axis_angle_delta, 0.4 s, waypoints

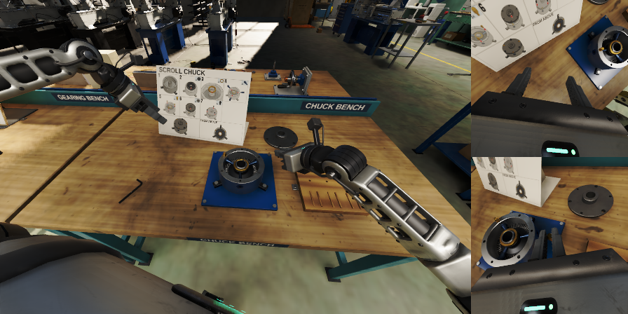R 508 2 126, 59 57 -58, 70 -72 0, 11. L 468 415 208, 40 -30 -86, -61 -80 0, 70. Base. Head 19 47. Camera 115 26 493, 65 22 -73, 32 -95 0

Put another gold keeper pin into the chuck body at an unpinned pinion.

right position: -0.5 6.2 0.1; rotation: 0.00 -0.08 1.00 3.2; gripper: 0.0
left position: 0.0 0.0 0.0
base: 0.0 0.0 0.0
head: 0.0 -0.1
